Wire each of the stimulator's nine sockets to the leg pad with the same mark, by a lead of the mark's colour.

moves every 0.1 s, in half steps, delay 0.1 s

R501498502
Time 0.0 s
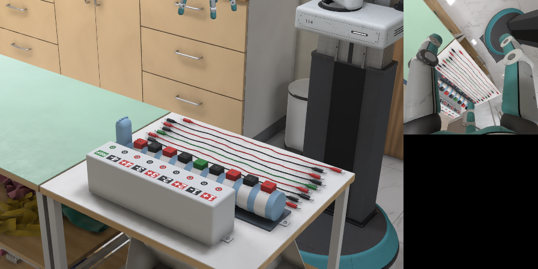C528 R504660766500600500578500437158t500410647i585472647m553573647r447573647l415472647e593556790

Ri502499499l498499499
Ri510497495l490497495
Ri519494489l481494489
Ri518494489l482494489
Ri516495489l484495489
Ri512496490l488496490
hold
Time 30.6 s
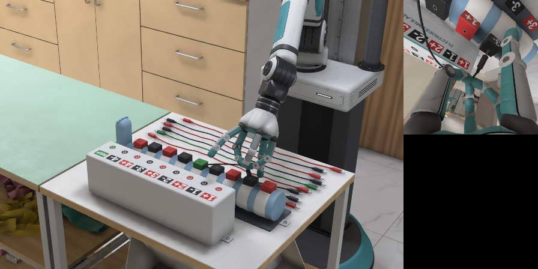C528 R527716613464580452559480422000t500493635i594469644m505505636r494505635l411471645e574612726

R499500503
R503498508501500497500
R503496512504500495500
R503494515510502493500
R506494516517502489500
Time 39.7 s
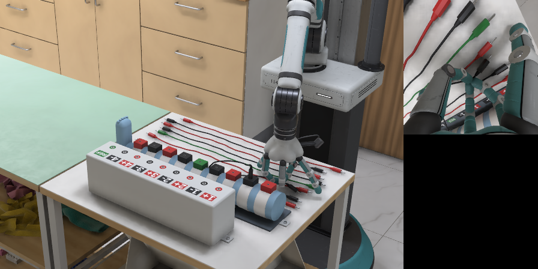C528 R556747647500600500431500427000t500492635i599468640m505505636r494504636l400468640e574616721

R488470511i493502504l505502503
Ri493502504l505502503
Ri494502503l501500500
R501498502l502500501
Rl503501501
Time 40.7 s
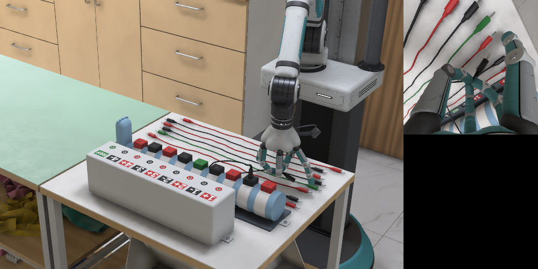C528 R554740648500600499432500427000t500492635i589471645m505505636r494504636l410471644e574613725

R465412519497488502500i503499499l498500499
R449392525495484503500i504499498m495496496l496499498
R438388530494480506500i505498498l495499498
R432386531493476507500i504499498r505497496l495498498
R430386533493476507500i504499498
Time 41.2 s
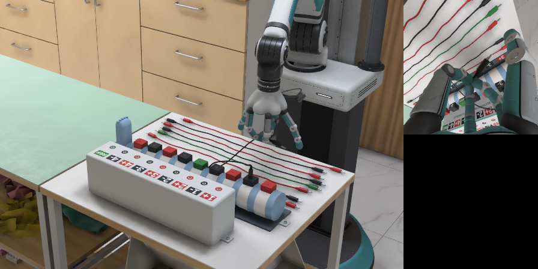C528 R540712654496600494446493416000t500491635i594469643m505505636r494504636l405469642e575603743

R426392530494476509500t500505496i503499498m496496496l497499498
R422398528495476511500i503499498
R410416527493472512500l498499499
R393436527492466513500i502499499l498499499
R380454526492462517500
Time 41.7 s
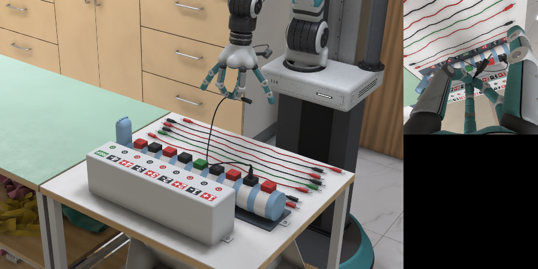C528 R516687661490598485471482406000t500492635i598468641m505505636r494504636l402468640e574600754

R375464522492462520500
R373468516492462520500
R372470504493460522500i501500499
R382484483493462522500l499500499
R396508457493464522500
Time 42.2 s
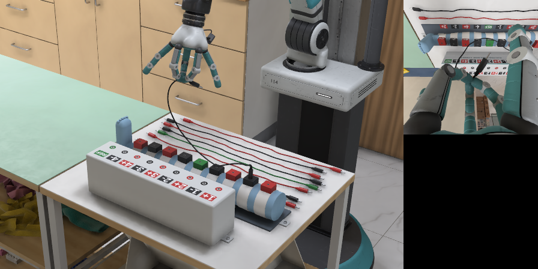C528 R481680662480594472511474404000t500492635i599468640m505505636r494504636l401468640e564603751

R416534433496466522500
R437556414497466524500
R455570400497468524500
R463574395497468524500
R469574400496470522500
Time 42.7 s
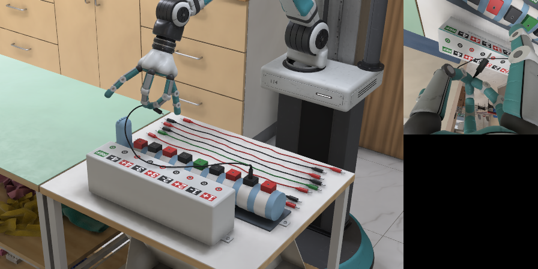C528 R463694638472588462545477414000t500492635i600468639m505505636r494504636l400468639e549616734

R476576410495474521500
R484566434497482517500
R493548461498490511500
R499528481
R501516494498498501500
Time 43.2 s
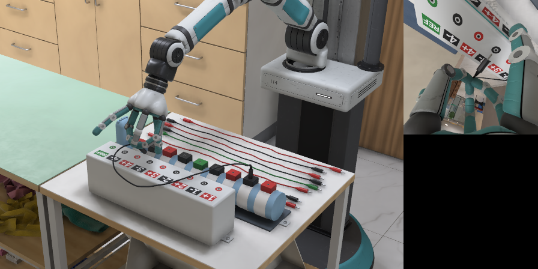C528 R458710623468584457560483422000t500492635i600468639m505505636r494504636l400468639e543628724

R501506502
hold
R501500502
hold
hold
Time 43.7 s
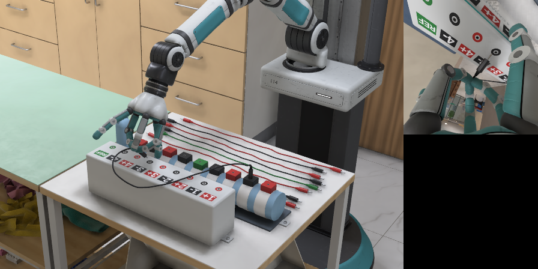C528 R458711623468584456560482422000t500492635i600468639m505505636r494504636l400468639e543628724

hold
R511500505496498505500
R517502508494494509500
R514502503496496508500
R504508495
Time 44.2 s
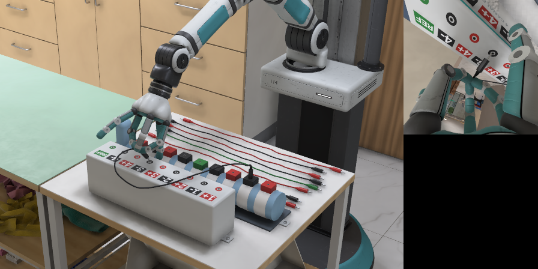C528 R461712623465581453563483424000t500492635i600468639m505505636r494504636l400468639e545625725

R500510493
R500508493
R501504497
R500504500
R501502502
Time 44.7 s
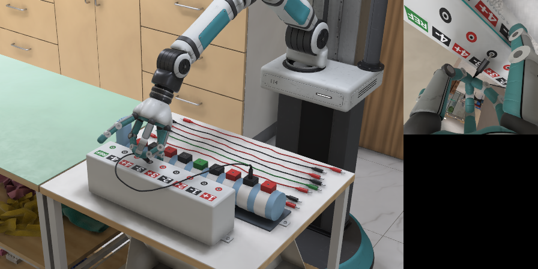C528 R460714621465581453563483424000t500492635i600468639m505505636r494504636l400468639e544627724

R503502505
R504498509
R505494511501500497500
R507492514506500494500
R508490516510500493500
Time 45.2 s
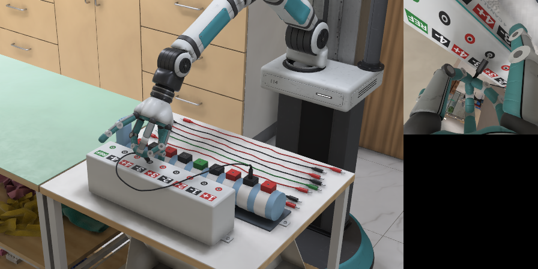C528 R462713623467582454563483424000t500492635i600468639m505505636r494504636l400468639e545626725

R510490518513500491500
R512490518515500490500
R512494518512500489500
R510496518510500491500
R506498513508500494500
